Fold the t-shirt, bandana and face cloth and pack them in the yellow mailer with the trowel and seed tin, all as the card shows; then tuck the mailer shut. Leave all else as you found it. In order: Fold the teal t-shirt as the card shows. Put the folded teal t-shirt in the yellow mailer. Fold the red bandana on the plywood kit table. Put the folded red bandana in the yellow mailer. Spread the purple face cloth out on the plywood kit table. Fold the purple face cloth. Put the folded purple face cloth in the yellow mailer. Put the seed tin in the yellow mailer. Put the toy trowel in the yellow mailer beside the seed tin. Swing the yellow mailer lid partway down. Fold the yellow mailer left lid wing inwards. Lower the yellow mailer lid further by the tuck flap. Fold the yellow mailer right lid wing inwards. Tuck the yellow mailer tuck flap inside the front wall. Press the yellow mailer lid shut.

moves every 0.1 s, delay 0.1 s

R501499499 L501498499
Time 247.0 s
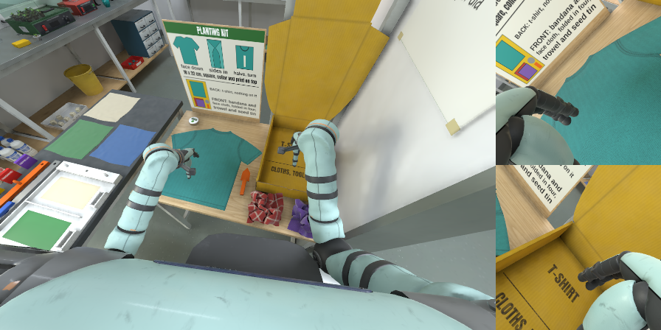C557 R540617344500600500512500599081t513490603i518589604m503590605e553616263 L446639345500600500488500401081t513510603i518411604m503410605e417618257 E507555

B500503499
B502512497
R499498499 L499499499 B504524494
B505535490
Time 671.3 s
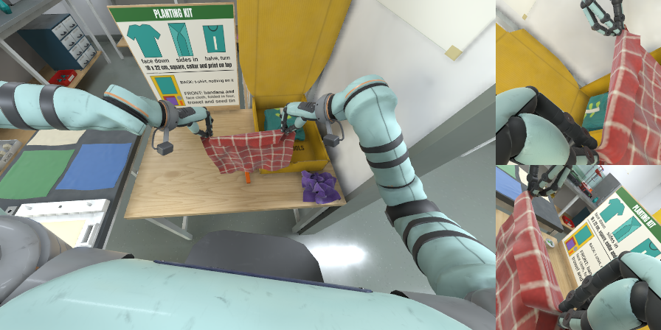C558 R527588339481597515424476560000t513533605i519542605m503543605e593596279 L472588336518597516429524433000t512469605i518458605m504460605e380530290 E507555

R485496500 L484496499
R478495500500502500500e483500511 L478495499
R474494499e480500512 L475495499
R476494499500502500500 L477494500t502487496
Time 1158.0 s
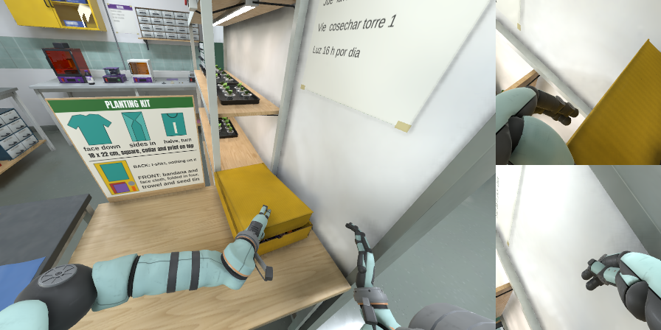C535 R567603318442499582575461553000t525579574i517591600m503590605e574602199 L518619339524579556469561427081t513508603i517411604m503411605e431580275 E473530

Rt490410528
Rt490410528 L499499500
Rt489409528i500497501
Rt489409528
Rt490409528
Rt491408528
Rt490409528
Rt490409528
Rt490410528
Rt490410528
Rt491410528
Rt490408528
Rt489408527
Rt490409528
Rt492411529
Rt492410528
Rt490410528
Rt489409528
Rt491409527
Rt492411529
Rt489409528
Rt489409528
Rt489409528i500498502
Rt490410528
Rt490410528
Rt491410528i500495501
Rt491410528
Rt492411529 L499498499
Rt489409528 L500498498
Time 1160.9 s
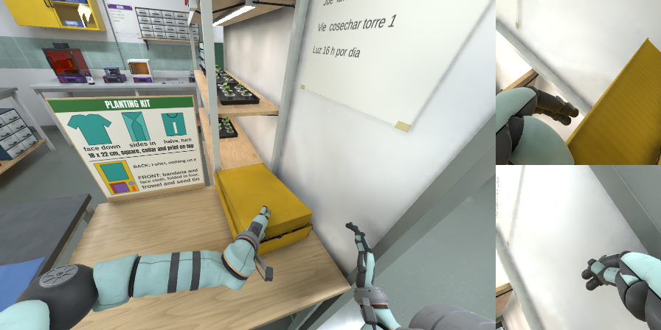C535 R567603318442499582575461553000t525579574i517592601m503590605e574602199 L518620339524580556469560427081t513507603i517411604m503411605e432580275 E473530

Rt489409528 L501497495500500500500
Rt490409528 L503497492499500500500e501497501
Rt493409528i501498501 L503496491
Rt491410528 L504496490499501501500
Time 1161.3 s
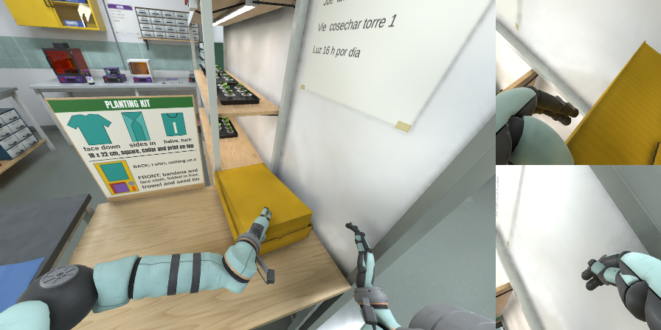C535 R567603318442499582575461553000t525579574i516591601m503590605e574602199 L519620337524580555469560426081t513507603i517411604m503411605e432580275 E473530

Rt489410528 L504496490t501502501
Rt490410528i500498501 L503496491499500500500t502504501
Rt490410528 L502497493499500500500t503503500
Rt492411529
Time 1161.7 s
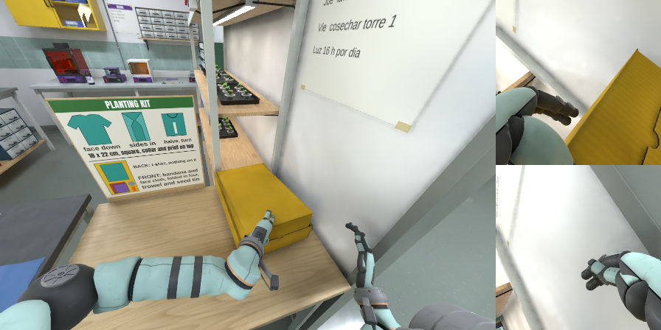C535 R567603318442499582575461553000t525579574i517592601m503590605e574602199 L520619333523581554468559426081t511508603i517411604m503411605e432580275 E473530

Rt493411529 Lt501500500
Rt493412529
Rt489409528
Rt489409528
Rt489409528 L500500499
Rt490410528 L500502498
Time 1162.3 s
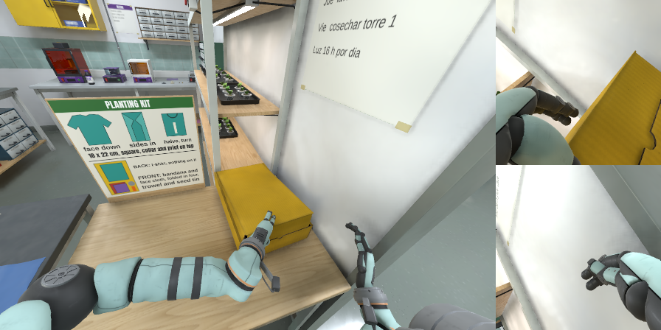C535 R567603318442499582575461553000t525579574i517592601m503590605e574602199 L521619332523581553468558425081t513510603i517411604m503411605e432580275 E473530

Rt490410528 L500503498
Rt492411529 L499504499
Rt492412529 L499504498
Rt492411529 L500503498
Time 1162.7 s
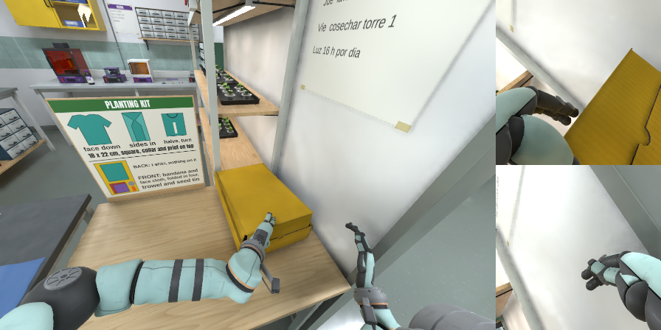C535 R567603318442499582575461553000t525579574i517592601m503590605e574602199 L521621332523581553468558425081t513510603i517411604m503411605e433581274 E473530

Rt489409528 L500504498
Rt489409528 L500504498i501500500
Rt490410528 L500504498e502500501
Rt492411529 L500504498i501501500
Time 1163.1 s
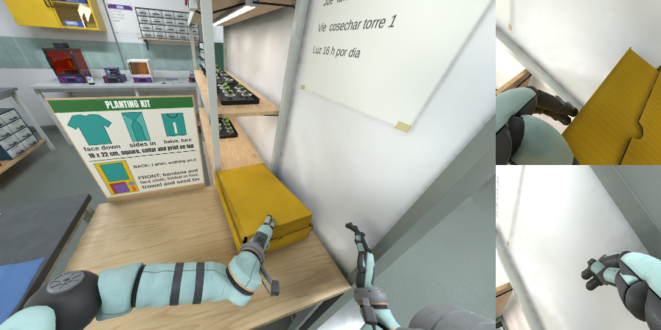C535 R567603318442499582575461553000t525579574i517592601m503590605e574602199 L521623332523581553468558425081t513510603i517410604m503411605e433583274 E473530

Rt492412529 L500504498
Rt490409528 L500504498
Rt489409528 L500504498
Rt489409528 L500503498
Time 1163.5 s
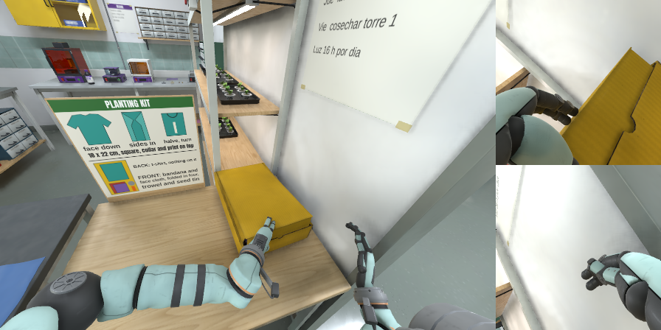C535 R567603317442499582575461553000t526579574i517592601m503590605e574602199 L521625331523581553468558425081t513510603i518411604m503410605e434584273 E473530

Rt492411529 L500504498
Rt492411529 L500504498
Rt489409528 L499504498i500501500
Rt489410528 L499504499
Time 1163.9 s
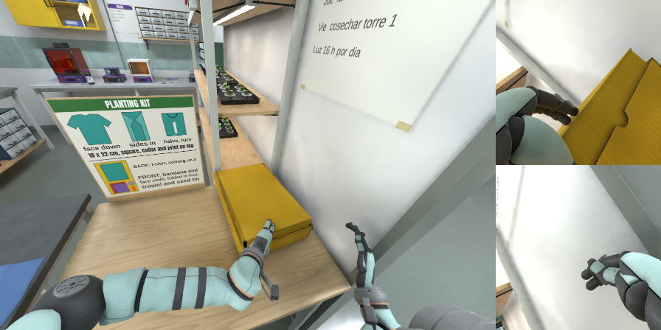C535 R567603318442499582575461553000t526579574i517592601m503590605e574602199 L522628331523581553468558425081t513510603i518411604m503410605e434585273 E473530

Rt489410528 L500504499
Rt490409528 L500504498m500500501
Rt492409528 L499504498i499502501
Rt490409528i500498500 L499504499i499504501
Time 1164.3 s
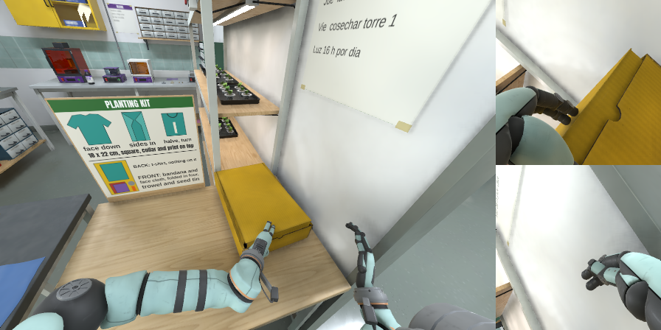C535 R567603318442499582575461553000t525579574i517592601m503590605e574602199 L522630331523581553468558425081t513510603i518411604m503410605e435587272 E473530

Rt489410528 L500504499m500501500
Rt490411528 L500504498
Rt490409528i500500501 L500504498i500504502e502500500
Rt492411529 L499503499i500506502
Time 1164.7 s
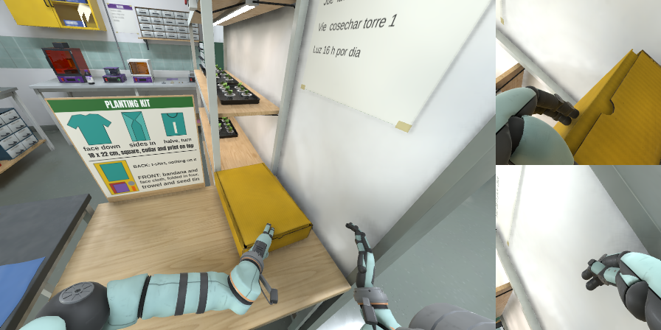C535 R567603318442499582575461553000t524579574i517592600m503590605e574602199 L522633331523581553468558425081t513510603i517414604m503411606e435588271 E473530

Rt492411529i500498501 L499503499
Rt490411528 L500503499
Rt490410528 L500503499i500505501
Rt489409528 L499498499500500500500i500506501
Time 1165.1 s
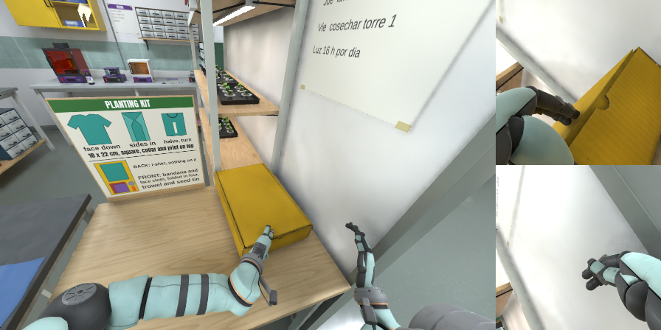C535 R567603318442499582575461553000t525579574i517593600m503590605e574602199 L522635331523581554468558425081t513510603i517415605m503411606e436589271 E473530

Rt489409528 Li500507502
Rt489409528 Li500507502
Rt490409528 L500499499i500508502
Rt491410528
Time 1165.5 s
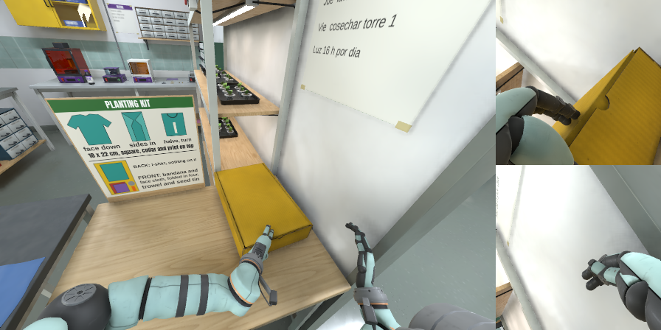C535 R567603318442499582575461553000t524579574i516592600m503590605e574602199 L522635331523581554468559426081t513510603i517416606m503410605e436589271 E473530

Rt491410528
Rt490409528
Rt490409528
Rt490409528
Rt492411528
Rt492411528
Rt489409528
Rt489409528i501498501
Rt489409528
Rt490409528
Rt491409528i500498502
Rt492409528
Rt492411529 Li501506501
Rt489409528i500495502
Rt489409528
Rt490410528i500496501
Rt490410528i500496501 Li500507501
Rt489409528
Rt490409528
Rt490409528 Li500508502
Rt491408528i500497501 Li500509502
Rt490409528
Rt489409528
Rt490410528i500498500 Li500509502
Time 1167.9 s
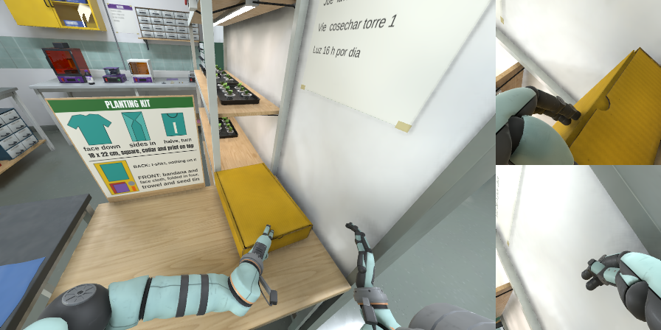C535 R567603318442499582575461553000t524579574i516592600m503590605e574602199 L522635331523581554468559426081t513510603i518417606m503410605e436589271 E473530

Rt491411528
Rt491411528
Rt490408527i501500500 Li499509501
Rt492410528
Rt489410528 Li500508501
Rt489410528
Rt489411528i500499501
Rt489410528
Rt490409528 Li500509502
Rt492410528
Rt489409528
Rt489410528i500498501
Rt489409528 Li500509501
Rt490409528i500498502
Rt492411529 Li500508501
Rt489409528i500497502
